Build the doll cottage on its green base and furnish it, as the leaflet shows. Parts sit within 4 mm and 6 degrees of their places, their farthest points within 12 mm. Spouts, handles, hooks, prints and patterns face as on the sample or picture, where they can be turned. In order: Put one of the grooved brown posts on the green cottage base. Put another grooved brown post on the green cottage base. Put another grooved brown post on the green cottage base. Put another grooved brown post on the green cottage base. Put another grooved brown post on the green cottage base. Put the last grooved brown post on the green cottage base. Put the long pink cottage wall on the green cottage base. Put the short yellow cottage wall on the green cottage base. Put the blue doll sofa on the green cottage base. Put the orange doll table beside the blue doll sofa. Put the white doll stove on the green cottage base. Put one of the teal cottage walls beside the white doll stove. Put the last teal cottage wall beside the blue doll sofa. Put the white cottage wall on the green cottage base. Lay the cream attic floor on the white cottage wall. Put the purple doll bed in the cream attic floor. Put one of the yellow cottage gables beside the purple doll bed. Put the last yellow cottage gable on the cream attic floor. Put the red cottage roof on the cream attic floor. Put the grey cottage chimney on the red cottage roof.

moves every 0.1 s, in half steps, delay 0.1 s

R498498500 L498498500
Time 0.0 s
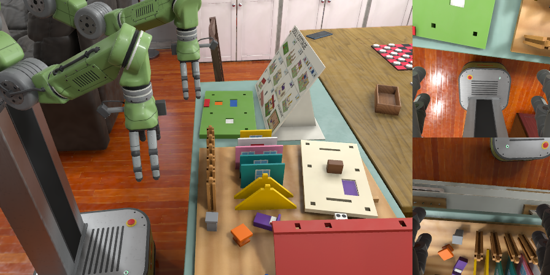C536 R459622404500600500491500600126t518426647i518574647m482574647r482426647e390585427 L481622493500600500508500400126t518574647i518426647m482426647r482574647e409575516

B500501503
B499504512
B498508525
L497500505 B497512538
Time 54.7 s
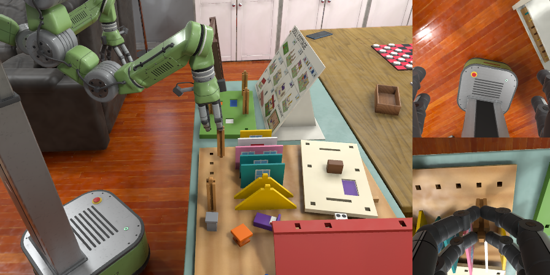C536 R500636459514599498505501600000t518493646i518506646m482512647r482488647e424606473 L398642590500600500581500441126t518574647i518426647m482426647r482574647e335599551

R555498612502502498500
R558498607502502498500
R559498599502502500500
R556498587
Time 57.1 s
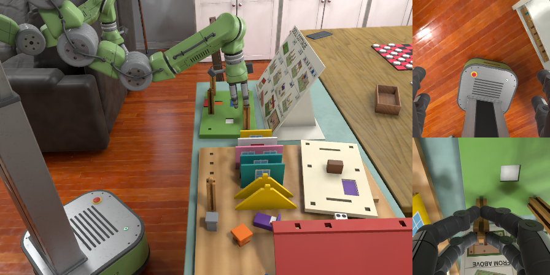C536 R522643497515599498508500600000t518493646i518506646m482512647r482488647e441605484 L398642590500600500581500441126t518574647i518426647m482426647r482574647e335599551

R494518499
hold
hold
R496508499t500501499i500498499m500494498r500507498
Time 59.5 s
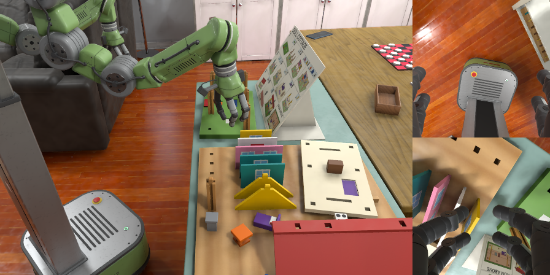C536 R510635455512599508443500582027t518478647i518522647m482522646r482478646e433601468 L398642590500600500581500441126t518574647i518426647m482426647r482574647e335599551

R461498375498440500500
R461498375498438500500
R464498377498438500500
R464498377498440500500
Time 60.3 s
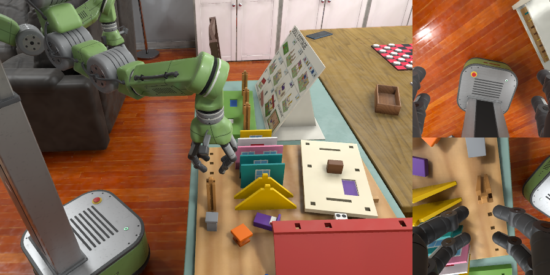C536 R495636405502599515401500512027t518478647i518522647m482522646r482478646e435585444 L398642590500600500581500441126t518574647i518426647m482426647r482574647e335599551

R487524464498482500500
R495528483498492498500
R497522496498496498500
R498510500
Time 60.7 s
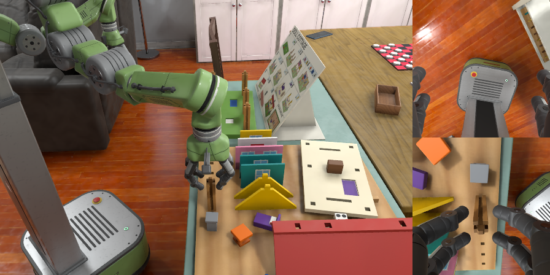C536 R493641400500599514400500503027t518478647i518522647m482522646r482478646e436586442 L398642590500600500581500441126t518574647i518426647m482426647r482574647e335599551

hold
hold
R498504500t500503500i500497500m500498500r500502500
R498510500t500505500i500494500m500496500r500505500
R498508500t500505500m500496500
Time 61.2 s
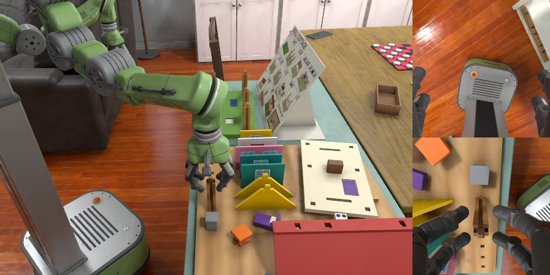C536 R493643399500599514400500502025t518480647i518521647m482521646r482479646e436587442 L398642590500600500581500441126t518574647i518426647m482426647r482574647e335599551

R498504498t500505500i500494500m500496500r500505500
Rt500505500i500494500m500496500r500505500
Rt500505500i500494500m500496500r500505500
Rt500505500i500494500m500496500r500505500
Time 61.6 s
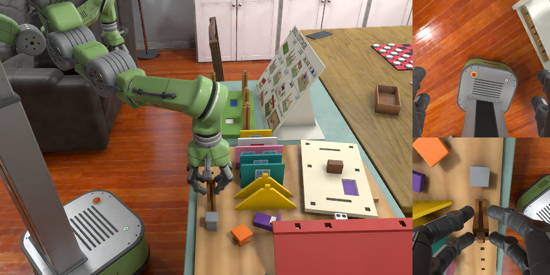C536 R493644399500599514400500502011t518486647i518513647m482516646r482485646e436587442 L398642590500600500581500441126t518574647i518426647m482426647r482574647e335599551

Rt500505500i500494500m500496500r500505500
Rt500505500i500494500m500496500r500505500
Rt500505500i500495500m500495500r500505500
Rt500502499i500497498m500497498r500503498
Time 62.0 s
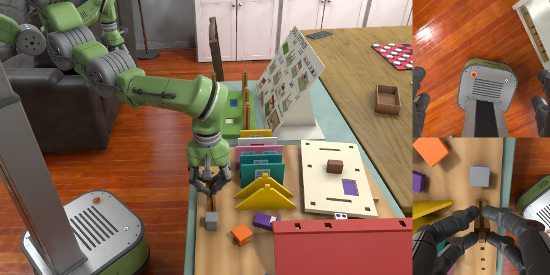C536 R494644399501599514400500502000t518492647i518507647m482513647r482489647e436587442 L398642590500600500581500441126t518574647i518426647m482426647r482574647e335599551

Rt500505497i500491495m500490496r500510495
Rt500503497i500493496m500492496r500508496
Rt500502499i500496498m500495498r500506498
hold
R498494500
R498486500
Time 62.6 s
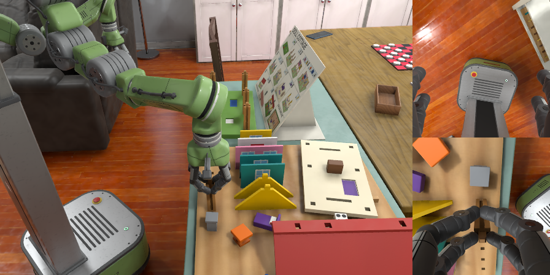C536 R493644399500599514400500502000t518493646i518505646m482513647r482489647e436587442 L398642590500600500581500441126t518574647i518426647m482426647r482574647e335599551

R498474502
R497462505
R497464515500502500500
R498478533
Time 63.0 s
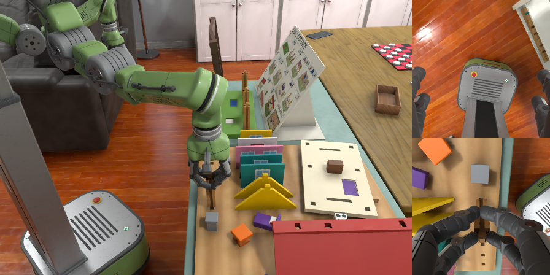C536 R493638400501599513400500503000t518493646i518506646m482513647r482489647e435585443 L398642590500600500581500441126t518574647i518426647m482426647r482574647e335599551

R498492559
R498498588
R498498612500502500500
R498498626
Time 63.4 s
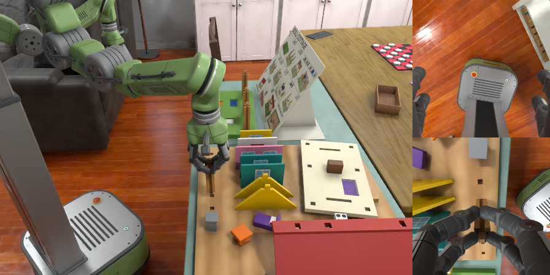C536 R493636415501599513400500504000t518493646i518506646m482513647r482489647e430589453 L398642590500600500581500441126t518574647i518426647m482426647r482574647e335599551

R499498632502502502500
R499498632
R497500633502502500500
R497500633502502500500t500502499i500497499
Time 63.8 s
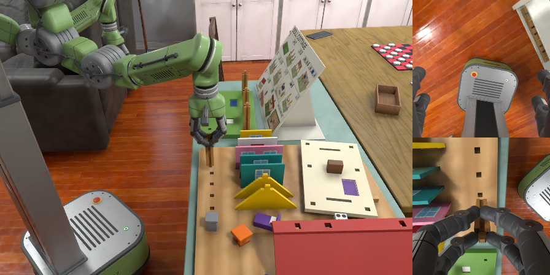C536 R494636444501599513400500505000t518493646i518506646m482513647r482489647e423593466 L398642590500600500581500441126t518574647i518426647m482426647r482574647e335599551

R498498635
R500498634502502502500
R499500628i500497498e490508532 Le500502500
R498500622502502500500i500496498e495506527
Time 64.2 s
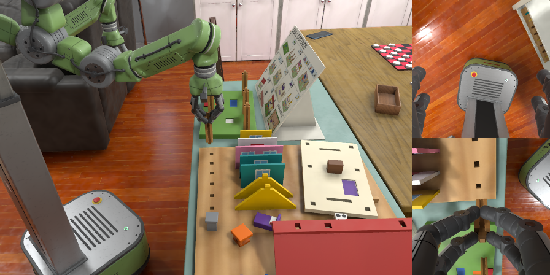C536 R494636473501599512400500507000t518493646i518506646m482513647r482489647e420596474 L398642590500600500581500441126t518574647i518426647m482426647r482574647e335599551

R498500602e500508522
R497502576504502499500e501508516
R498506547
R500510522
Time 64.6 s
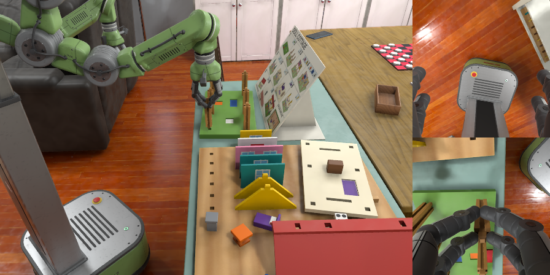C536 R493637492501599513400500508000t518493646i518506646m482513647r482489647e419598478 L398642590500600500581500441126t518574647i518426647m482426647r482574647e335599551

R499510506
hold
hold
hold
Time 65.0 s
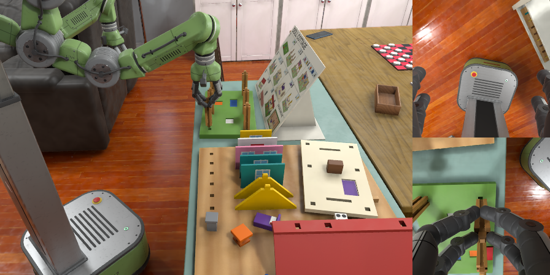C536 R494638494501599514400500508000t518493646i518506646m482513647r482489647e419599479 L398642590500600500581500441126t518574647i518426647m482426647r482574647e335599551

R502502498498500500500
R503504495498498502500
R502506498
R500506498
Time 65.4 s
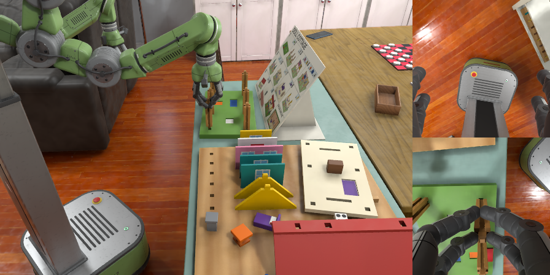C536 R494640494500599513400499507000t518493646i518506646m482513647r482489647e421598479 L398642590500600500581500441126t518574647i518426647m482426647r482574647e335599551

R498508498
R498510498
R498512500
R496516501m500494498
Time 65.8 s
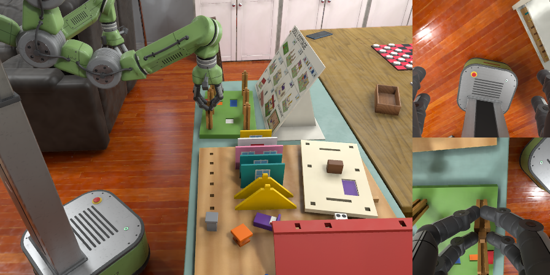C536 R495641494500599513400499507000t518493646i518506646m482514647r482489647e420600479 L398642590500600500581500441126t518574647i518426647m482426647r482574647e335599551

R496520499
R496522499m500494498
R494520499
R493518497
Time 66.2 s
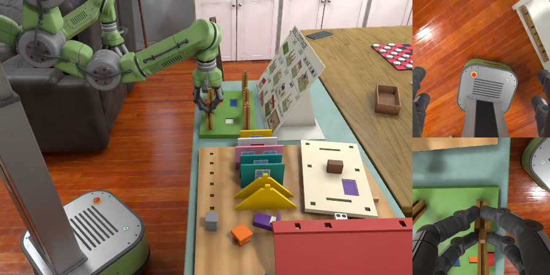C536 R494643494501599514400500507000t518493646i518506646m482514646r482489646e420601478 L398642590500600500581500441126t518574647i518426647m482426647r482574647e335599551

hold
hold
R498506498
R498498500t500499499i500500499m500497499r500503499
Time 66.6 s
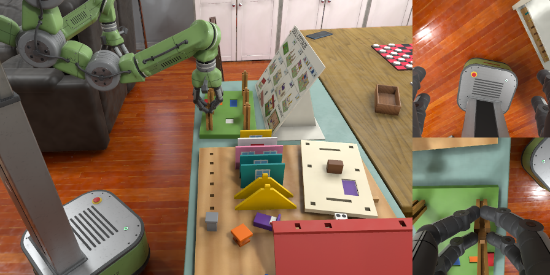C536 R494643494501599514400500507000t518493646i518506646m482514646r482488646e420601478 L398642590500600500581500441126t518574647i518426647m482426647r482574647e335599551

R498496500t500494500i500506500m500501500r500498500
Rt500491501i500511501m500503500r500495500
Rr500494500
Rm500503500
